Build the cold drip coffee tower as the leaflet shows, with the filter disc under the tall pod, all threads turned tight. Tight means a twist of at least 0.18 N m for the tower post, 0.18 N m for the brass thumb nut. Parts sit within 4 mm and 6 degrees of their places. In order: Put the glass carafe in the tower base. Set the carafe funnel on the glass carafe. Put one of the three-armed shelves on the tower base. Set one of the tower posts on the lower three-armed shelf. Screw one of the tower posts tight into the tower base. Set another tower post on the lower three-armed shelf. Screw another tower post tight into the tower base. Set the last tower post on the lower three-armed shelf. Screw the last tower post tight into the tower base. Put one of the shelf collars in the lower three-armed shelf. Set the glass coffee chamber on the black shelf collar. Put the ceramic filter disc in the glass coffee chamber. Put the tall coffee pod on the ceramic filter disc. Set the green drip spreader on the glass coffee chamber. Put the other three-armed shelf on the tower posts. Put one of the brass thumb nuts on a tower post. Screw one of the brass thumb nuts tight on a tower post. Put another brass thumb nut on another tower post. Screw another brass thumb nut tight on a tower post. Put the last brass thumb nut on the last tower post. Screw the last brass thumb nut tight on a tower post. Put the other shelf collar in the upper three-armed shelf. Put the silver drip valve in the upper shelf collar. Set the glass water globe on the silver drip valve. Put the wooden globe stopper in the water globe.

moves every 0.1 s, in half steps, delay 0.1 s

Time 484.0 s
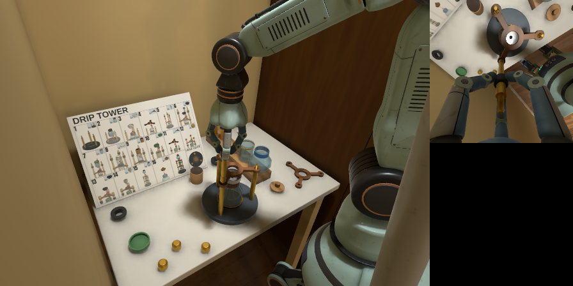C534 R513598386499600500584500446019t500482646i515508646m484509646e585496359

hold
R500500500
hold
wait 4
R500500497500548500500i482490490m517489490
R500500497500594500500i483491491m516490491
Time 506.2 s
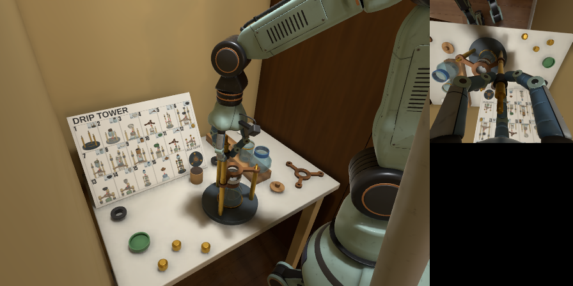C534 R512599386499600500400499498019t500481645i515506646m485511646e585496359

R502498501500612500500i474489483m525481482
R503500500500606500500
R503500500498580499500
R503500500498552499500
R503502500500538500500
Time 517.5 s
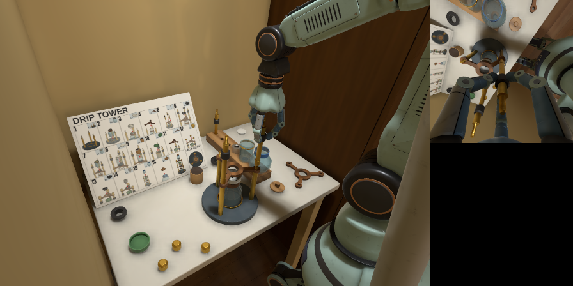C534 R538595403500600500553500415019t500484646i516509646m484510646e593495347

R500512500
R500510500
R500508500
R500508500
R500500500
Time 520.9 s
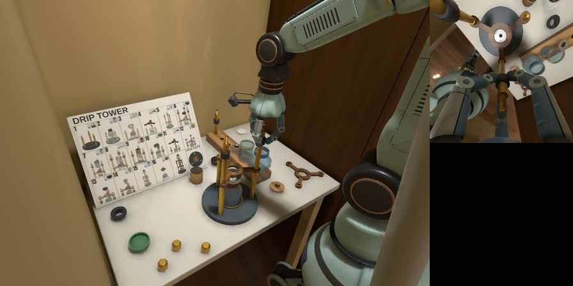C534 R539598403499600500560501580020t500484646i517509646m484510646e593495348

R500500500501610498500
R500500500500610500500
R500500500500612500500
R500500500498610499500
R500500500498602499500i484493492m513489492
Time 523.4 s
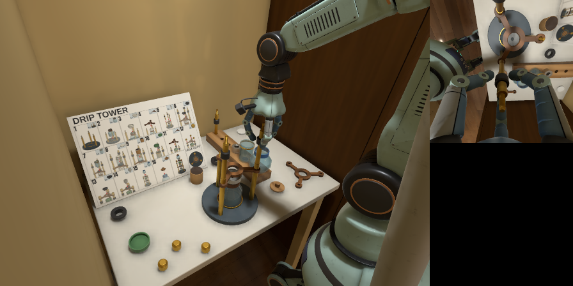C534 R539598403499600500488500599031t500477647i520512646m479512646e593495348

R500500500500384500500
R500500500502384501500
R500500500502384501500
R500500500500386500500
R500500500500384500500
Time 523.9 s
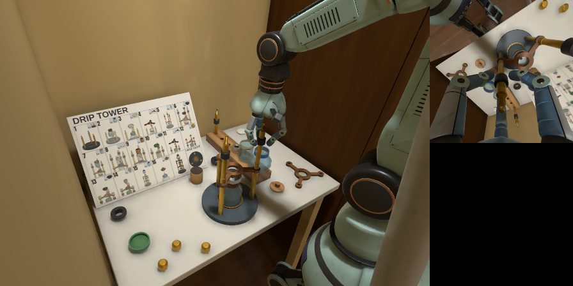C534 R539598403499600500406499534031t500477647i520512646m479512646e593495348

R500500500502386501500
R500500500502386501500
R500500500500386500500
R500500500500384500500
R500500500502386501500
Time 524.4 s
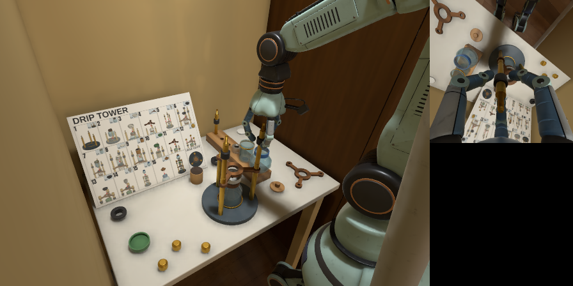C534 R539598403499600499427499432031t500477647i520512646m479512646e593495348

R500500500502386501500
R500500500502386501500
R500500500502386501500
R500500500500392500500
R500500500500434500500
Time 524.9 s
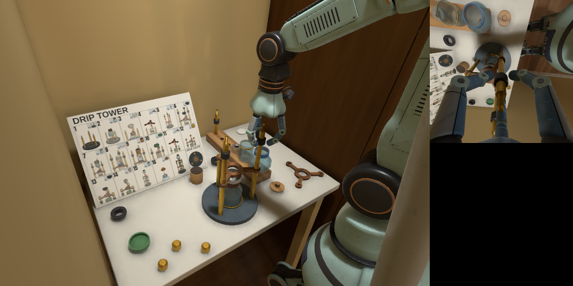C534 R539598403499600500537500407031t500477647i520512646m479512646e593495348

R500500500500478500500
hold
hold
R500500500500504500500t500505500i497498500m504498500
R500500500500510500500
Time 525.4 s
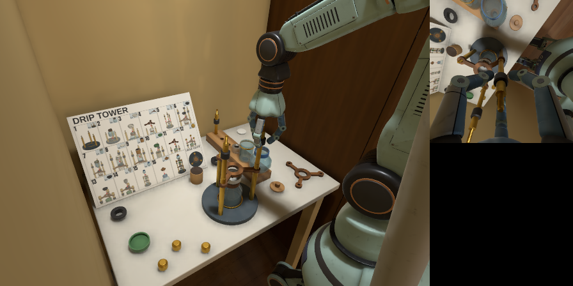C534 R539598403499600499554500416031t500477647i520512646m479512646e593495348

R500500500500516500500t500505500i497498500
R500500500500522500500t500500499i497498500m504498500
R502500501500532500500i496498500m504498500
R502500501500546500500i501500500
R500500500500574500500t500504499i497499499m503498498
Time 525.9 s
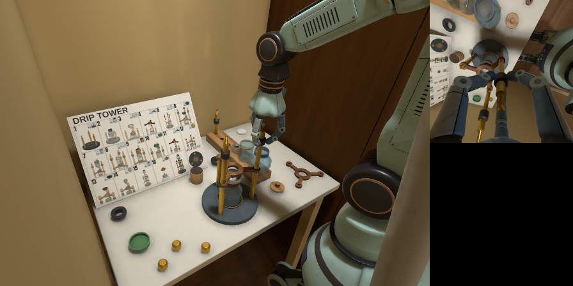C534 R539598403499600499538500407023t500479646i517509647m484510647e593495348

R500500500500600500500t500510497i491496496m509493495
R500500500498610499500t500513495i485492492m513489492
R500500500498614499500t500514494i485491491m514488490
R500500500498614499500t500513494i486492492m514487491
R500500500498614499500
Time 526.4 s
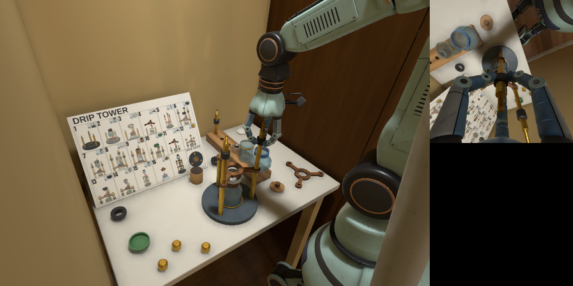C534 R539598403499600499451499413020t500481646i515509646m486511646e593495348

R502500501498612499500
R503500500498614499500m513487491
R501500498500614500500
R501500498500614500500
R503500500498612499500
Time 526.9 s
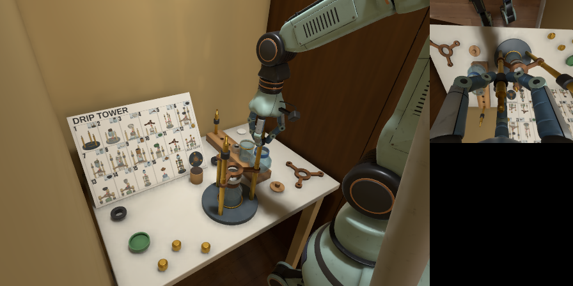C534 R539598403499600500400499503020t500481646i515509646m485511646e593495348

R503500500498612499500
R501500498498612499500m513485491
R501500498498614499500
R501500498500614500500
R502500497500614500500
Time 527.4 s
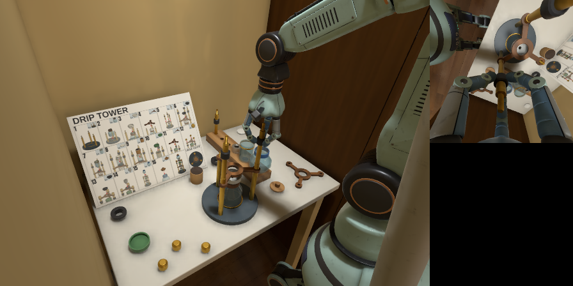C534 R539598403499600500464500593020t500481646i515509646m485510646e592495348

R502500497499616502500
R502500497497612500500
R502500497498612499500
R500500497498612499500
R500500497500612500500
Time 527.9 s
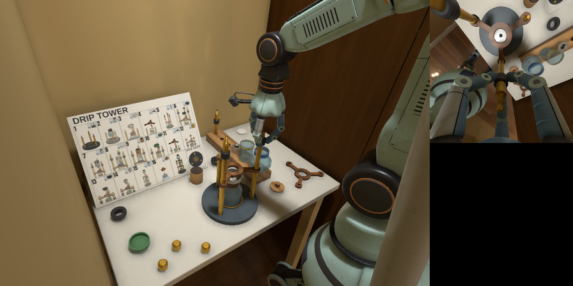C534 R539598403499600499558501582020t500481646i515509646m486510646e592495348

R500500497500616500500i487492493m512484491
R500500497500614500500
R500500497498614499500
R500500497498612499500
R498500499498606499500
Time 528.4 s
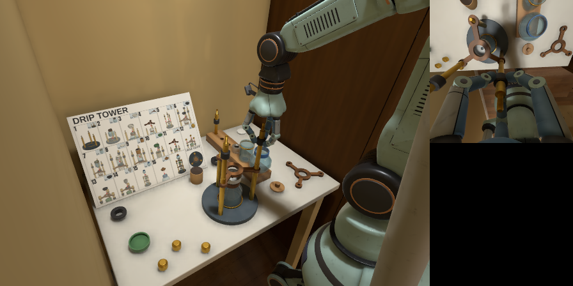C534 R539598403499600500599501489020t500481646i515509646m485510646e593495348

R498500499500566500500
hold
hold
R498500499500500500500
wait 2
R498500499500496500500t500510496i491494495m510488493
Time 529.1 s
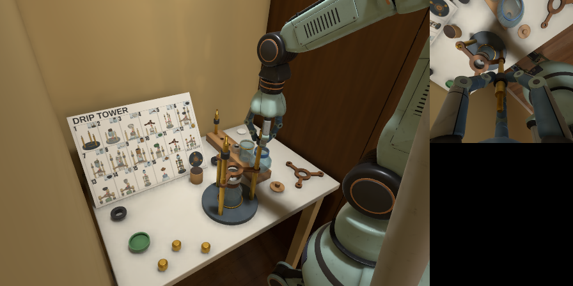C534 R539598403499600500581501441020t500481646i515509646m485510646e593495348

R498500499500488500500t500503499i497498499m503496498
R498500499500476500500t500499500i501500500m499501500
R498500499500460500500t500497500i503501500m497502500
R498500499500428500500t500496500i503502500m497502500
R498500499500400500500
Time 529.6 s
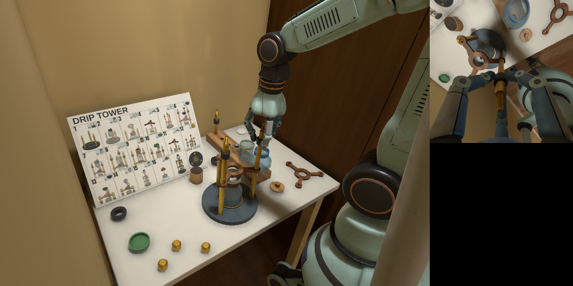C534 R539598403499600500590501457024t500479647i517510646m484511646e593495348

R500500500500386500500t500499500
R500500500502386501500m499500500
R500500500502386501500
R500500500500384500500i501500500m498500500
R500500500500384500500
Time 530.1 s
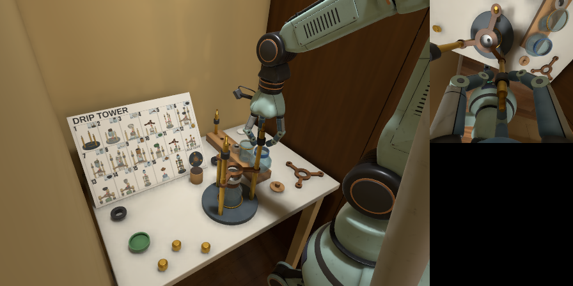C534 R539598403499600500584501555029t500476647i519511646m481512646e593495348

R500500500500386500500i501500500
R500500500500386500500t500499500i501501500
R500500500499384502500i501501500
R500500500499384502500
R500500500502386501500m499500500
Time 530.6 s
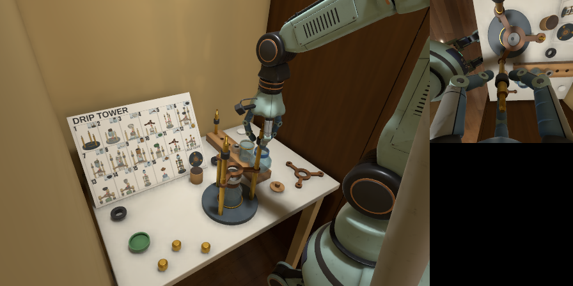C534 R539598403499600499489500599031t500476647i520512646m480512646e593495348

R500500500502384501500i501500500
R500500500500384500500
R502500501500384500500
R500500500502384501500
R500500500502384501500
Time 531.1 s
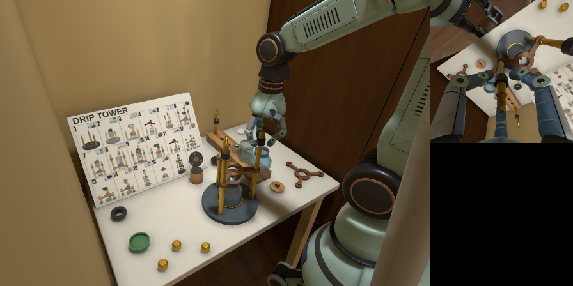C534 R539598403499600499406499535033t500476647i521512646m479512646e593495348

R500500500500386500500
R500500500500386500500
R500500500502386501500
R500500500502386501500
R500500500502386501500
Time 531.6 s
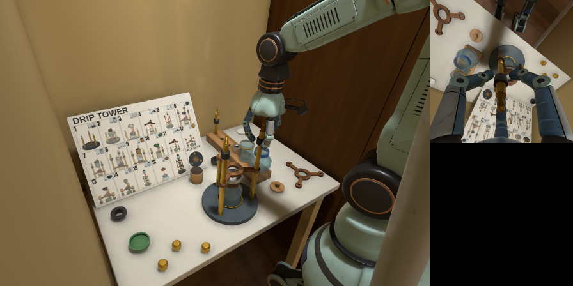C534 R539598403499600499426498433033t500476647i521512646m479512646e593495348

R500500500502384501500
R500500500502384501500
R500500500500386500500
R500500500501394498500
R500500500502436501500
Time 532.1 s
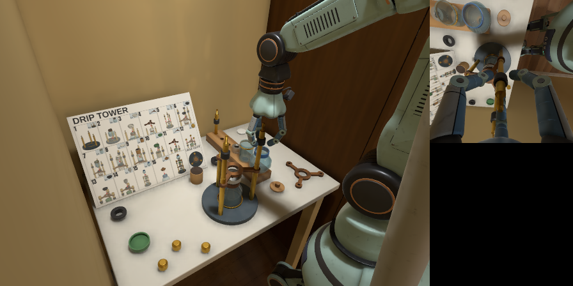C534 R539598403499600499527499404033t500476647i521512646m479512646e592495348

R500500500502478501500
R500500500500496500500
R500500500
hold
R500500500500502500500t500505500i496498500m504498500
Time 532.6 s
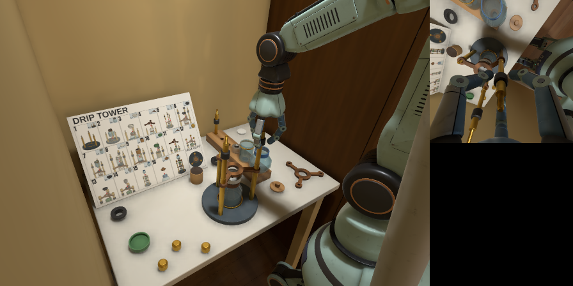C534 R539598403499600500554500416033t500476647i521512646m479512646e593495348

R500500500500506500500
R500500500500510500500t500505500m504498500
R500500500500514500500t500500499i496498500m504498500
R500500500500520500500t500500499i496498500m504498500
R500500500500532500500i496498500m504498500
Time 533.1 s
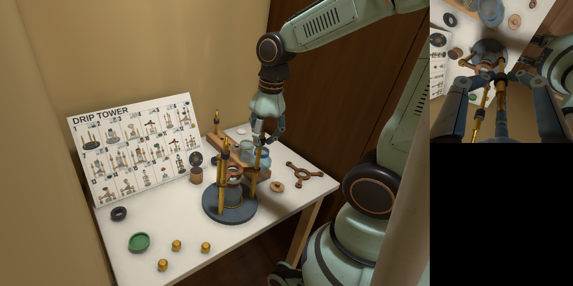C534 R539598403499600500547500412024t500479647i517510646m483510646e593495348

R500500500500546500500t500502500i497498499m503498499
R500500500500574500500t500507497i491495495m508495495
R500500500498600499500t500512495i485493491m514491491
R500500500498610499500t500513495i484492491m515490491
R500500500498614499500t500512495i485493492
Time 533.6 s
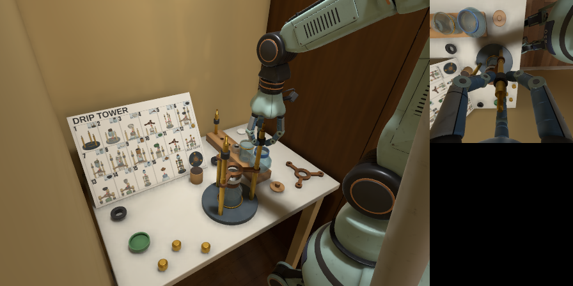C534 R539599403499600500491499400020t500480646i516508646m485510646e593495348

R500500500500614500500
R500500500500614500500
R501498498498612499500
R503500500498612499500
R503500500498612499500
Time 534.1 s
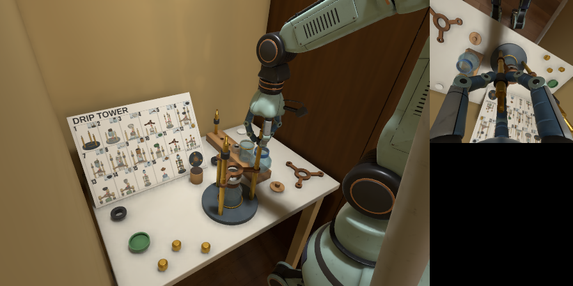C534 R539599403499600500408499461020t500481646i515508646m485510646e593495348

R501498498498612499500
R501500498498616499500
R501500498500614500500
R501500498500612500500
R501500498498612499500
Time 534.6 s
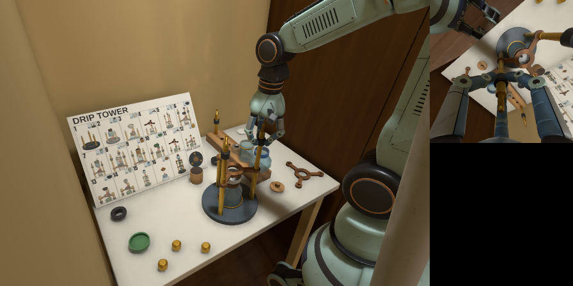C534 R539599403499600500422499563020t500482646i515509646m486510646e592495348

R501498498498612499500
R502498497500614500500
R502500497500612500500
R501500498499614502500i484493492m514488491
R500500497500614500500
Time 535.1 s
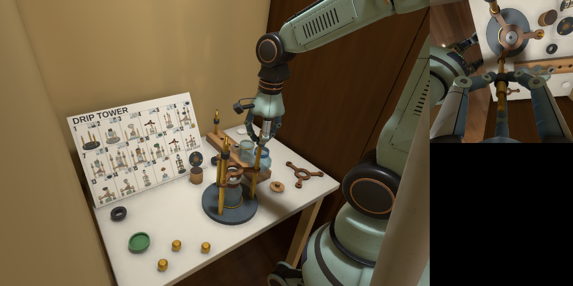C534 R539599403499600500518500598020t500482646i516509646m486511646e592495348

R500500497498612499500
R500500497498612499500
R500500497500614500500
R500500497500612500500
R500500497500614500500
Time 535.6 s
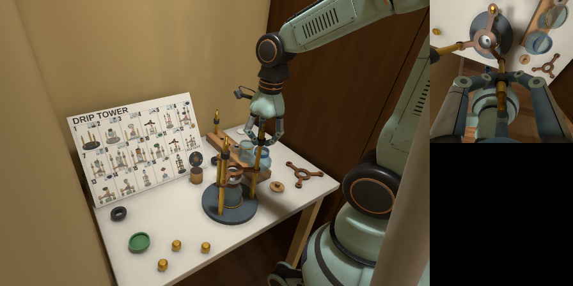C534 R539599403499600500595501531020t500482646i515509646m486510646e592495348

R500500497500614500500
R500500497500606500500
R500500497498566499500
R498500499498522499500
R500498500500504500500
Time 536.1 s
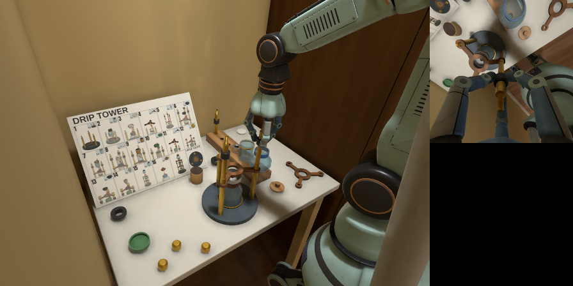C534 R539599403499600500582501443020t500481646i515508646m486510646e592495348

hold
Rt500509496i488496494m510492494
R498500499500494500500t500503498i496499498m504497498
R498500499500488500500t500499500i501501500m499501500
R500498500500478500500t500497500i503501500m497502500
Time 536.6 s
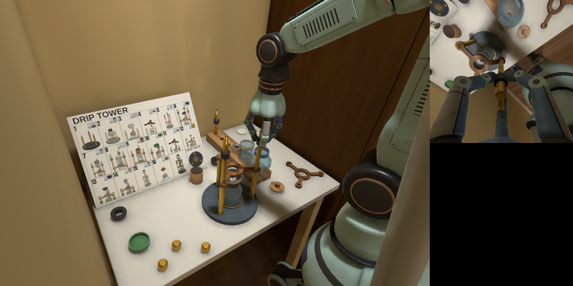C534 R539599403499600500582501442021t500481646i516509646m485510646e592495348

R500500500499462502500t500496500i503501500m497502500
R500500500499432502500
R500500500500404500500t500499500
R500500500502390501500i502501500m498501500
R500500500502388501500m498500500
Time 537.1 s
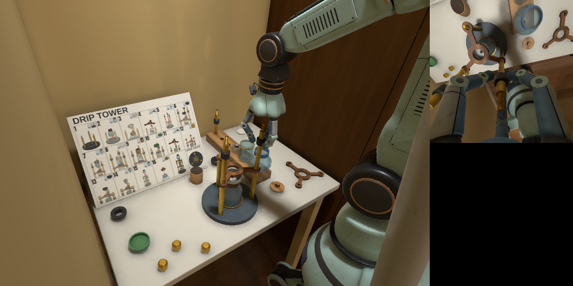C534 R539599403499600499600501491028t500477646i519510646m482512646e592495348

R500500500502390501500t500499500i502501500m498500500
R500500500500392500500t500499501i501501500m498500500
R500500500500390500500
R500500500500390500500
R500500500500388500500
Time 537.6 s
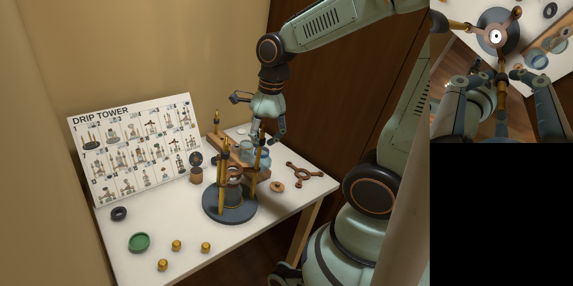C534 R539599403499600500557501582032t500476647i521512646m479512646e592495348

R500500500500390500500
R500500500500390503500
R500500500500388503500
R502500501500388500500
R500500500501390498500
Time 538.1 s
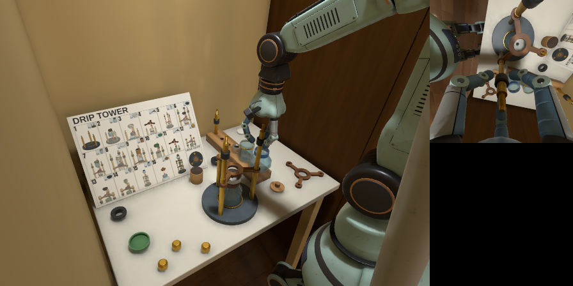C534 R539599403498600500448499585032t500476647i521512646m479512646e592495348

R500500500500388500500
R500500500500388500500
R500500500502390501500
R500500500502388501500
R500500500500390500500
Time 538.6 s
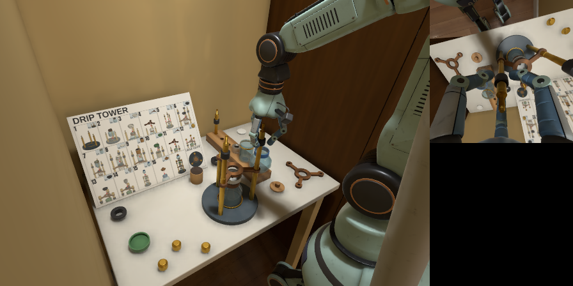C534 R539599403499600500400499507032t500476647i521512646m479512646e593495348

R500500500500396500500
R500500500500436500500
R500500500500478500500
R500500500500496500500
hold
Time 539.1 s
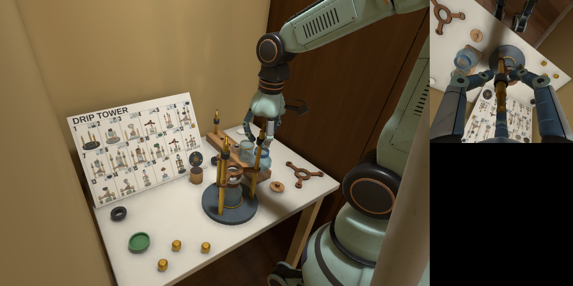C534 R539599403499600499420499440032t500476647i521512646m479512646e592495348

hold
R500500500500506500500t500505500i496498500m504498500
R500500500500510500500
R500500500500514500500t500505500i496498500m504498500
R500500500500522500500t500505500i496498500m504497500
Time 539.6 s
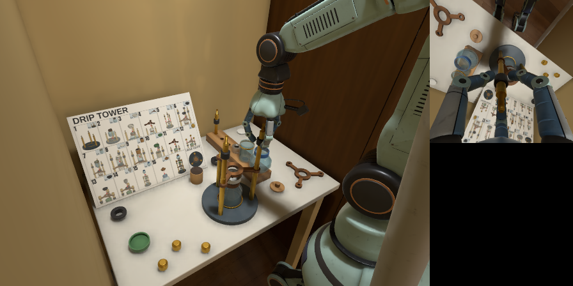C534 R539599403499600499418499443026t500480647i519511646m481511646e592495348

R500500500500532500500t500501500i496498500m504497500
R500500500500546500500t500500499i496498500m499500500
R500500500500574500500t500509496i491495495m509494495
R500500500500600500500t500518492i481490489m519488489
R500500500498608499500t500523488i474486482m526483482
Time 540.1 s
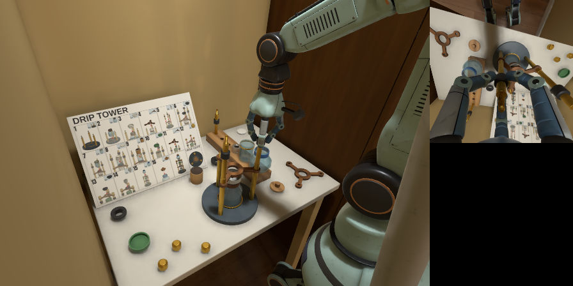C534 R539599403499600500402499482022t500481647i516508647m483511647e593495348

R500500500498612499500
R500500500500610500500
R500500500500612500500i475487483
R500500500498612499500
R500500500498606499500
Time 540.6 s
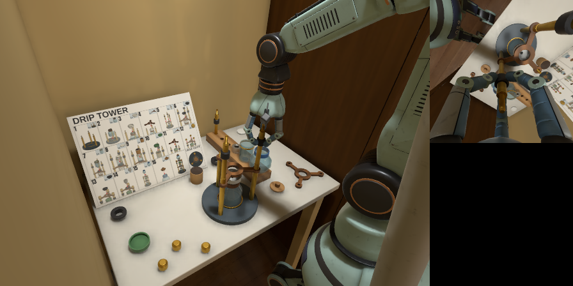C534 R539599403499600500435499576019t500484646i515508646m485510646e593495348

R502500501500578500500
R502502501500552500500
R502502501500540500500
R502502501500536500500
R503502500500536500500
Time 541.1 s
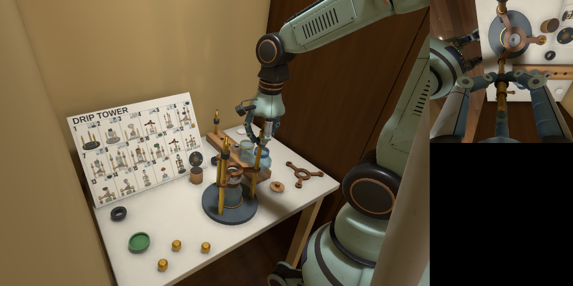C534 R539599403499600499499501600019t500483646i515508646m485510646e592495348

R503502500500536500500i474488483m523483483
R502502501500536500500
R503502500500536500500
R503502500500536500500
R503502500498536499500
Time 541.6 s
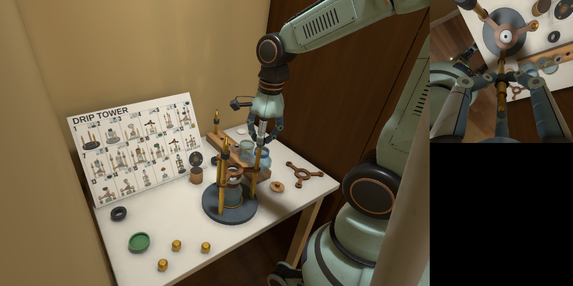C534 R539599403498600500533501594019t500483646i515508646m485510646e592495348

R503502500498536499500
R503502500500536500500
R503502500501536498500
R503502500501536498500
R503502500498536499500i473489483m522482484
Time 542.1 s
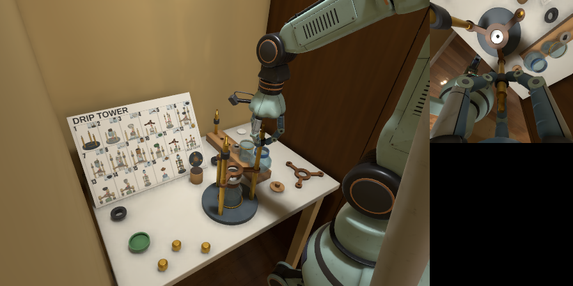C534 R539599403499600500563501577019t500483646i516508646m485510646e592495348

R503502500498536499500
R503502500500536500500
R503502500500534500500
R503502500500528500500
R503502500500518500500i472491482m521480484
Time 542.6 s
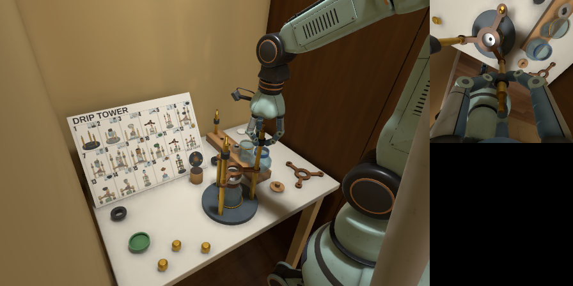C534 R539599403499600500586501552019t500483646i516507646m486511646e592495348

R503502500500512500500
R503502500498512499500
R500500500500498500500
Ri470492482m519479484
hold
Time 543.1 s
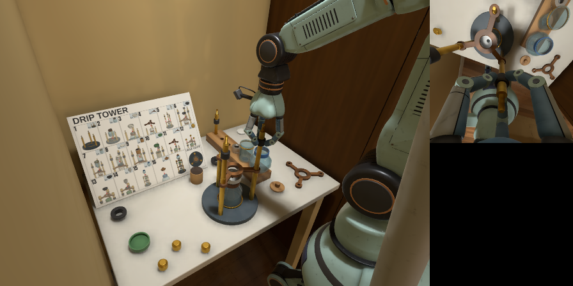C534 R539599403498600500590502544019t500483646i516507646m486511646e592495348

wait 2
Rt500514494i481493490m515488491
R500500500500500497500t500503498i495499498m503496498
Rt500498500i501501500m499501500
R502494501t500497500i502502500m497501500
R500468503500496500500t500493500i505504500m494502500
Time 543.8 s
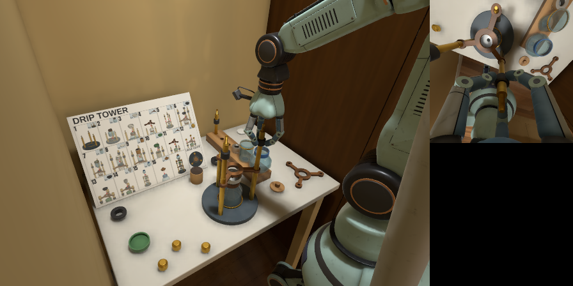C534 R539599403499600500589501545022t500482646i518508646m485512646e592495349

R499442509500488500500t500485500i512509500m486506500
R496438534500468500500i510507500m489504500
R486454564498448499500t500492500
R475484593498440499500t500499500i502502500
R466512609500440500500
